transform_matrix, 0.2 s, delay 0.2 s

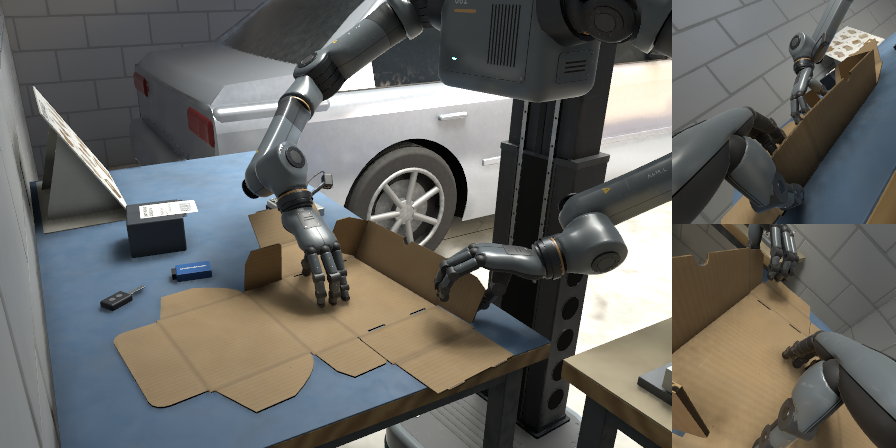R 511 32 816, 1 4 -100, 3 100 4, 96, tips 17 -14 121, 29 106 123, 6 105 124, -18 107 121. L 373 231 840, 49 -32 -81, -68 45 -58, 48, tips 17 -15 124, 26 -79 125, 6 -79 124, -15 -79 121. Base. Camera 974 833 1306, -49 -79 -38, -85 53 -1
right matrix: -0.999 0.033 0.012 0.511 0.033 0.999 0.037 0.032 -0.011 0.037 -0.999 0.816; gripper: 0.096; thumb: 0.017 -0.014 0.121; index: 0.029 0.106 0.123; middle: 0.006 0.105 0.124; ring: -0.018 0.107 0.121
left matrix: -0.549 -0.680 0.486 0.373 -0.836 0.449 -0.316 0.231 -0.004 -0.580 -0.815 0.840; gripper: 0.048; thumb: 0.017 -0.015 0.124; index: 0.026 -0.079 0.125; middle: 0.006 -0.079 0.124; ring: -0.015 -0.079 0.121
base: 0.000 0.000 0.000

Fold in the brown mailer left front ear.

right matrix: -0.999 0.037 0.002 0.511 0.037 0.999 0.006 0.030 -0.002 0.006 -1.000 0.805; thumb: 0.018 -0.012 0.122; index: 0.029 0.106 0.124; middle: 0.006 0.110 0.126
left matrix: -0.700 -0.636 0.324 0.423 -0.714 0.624 -0.319 0.222 0.001 -0.455 -0.891 0.849; thumb: 0.017 -0.014 0.124; ring: -0.016 -0.079 0.121
